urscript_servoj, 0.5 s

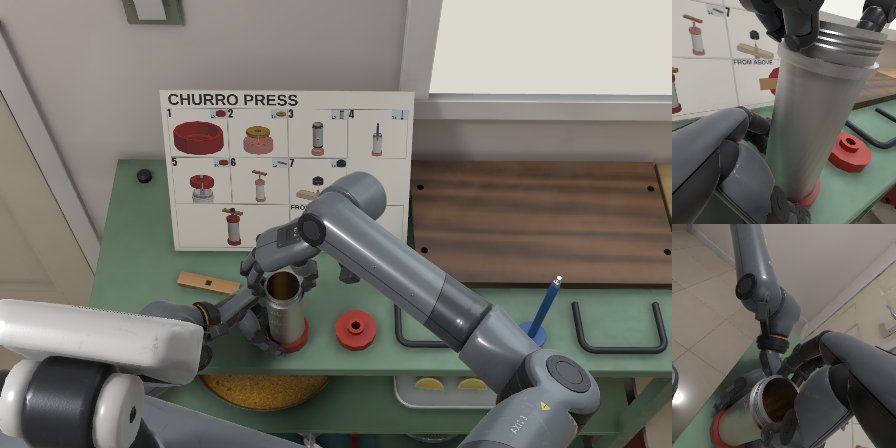R joints 51 33 -60 100 85 -66 -44, 470 57 172, 0 -1 -100, -30 95 -1, 50, tips 16 13 123, 27 80 125, 6 80 124, -13 40 61. L joints -10 21 -30 101 34 -27 35, 469 63 24, 3 -72 -69, -100 -5 1, 64, tips 17 -7 124, 27 -87 124, 6 -88 124, -14 -43 56. Torso joints 781. Base. Camera -59 -193 1223, 52 17 -84, 31 -95 0
servoj([0.8858, 0.5815, -1.0471, 1.7406, 1.4824, -1.1548, -0.7661]) # right
rq_move(121) # right
set_thumb([0.016, 0.013, 0.123]) # right
set_index([0.027, 0.080, 0.125]) # right
set_middle([0.006, 0.080, 0.124]) # right
set_ring([-0.013, 0.040, 0.061]) # right
servoj([-0.1817, 0.3742, -0.5321, 1.7646, 0.5920, -0.4756, 0.6149]) # left
rq_move(85) # left
set_thumb([0.017, -0.007, 0.124]) # left
set_index([0.027, -0.087, 0.124]) # left
set_middle([0.006, -0.088, 0.124]) # left
set_ring([-0.014, -0.043, 0.056]) # left
set_torso([0.781])
set_base([0.000, 0.000, 0.0000])

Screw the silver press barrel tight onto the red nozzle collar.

servoj([0.6171, 0.5908, -1.0875, 2.0115, 0.5194, -1.1081, 0.5041]) # right
rq_move(161) # right
set_thumb([0.019, 0.035, 0.120]) # right
set_index([0.026, 0.069, 0.124]) # right
set_middle([0.006, 0.069, 0.122]) # right
set_ring([-0.013, 0.041, 0.058]) # right
servoj([-0.1809, 0.3727, -0.5309, 1.7641, 0.5907, -0.4809, 0.6180]) # left
rq_move(126) # left
set_thumb([0.020, -0.033, 0.121]) # left
set_index([0.026, -0.074, 0.124]) # left
set_middle([0.006, -0.075, 0.123]) # left
set_ring([-0.013, -0.043, 0.056]) # left
set_base([0.000, 0.000, 0.0002])
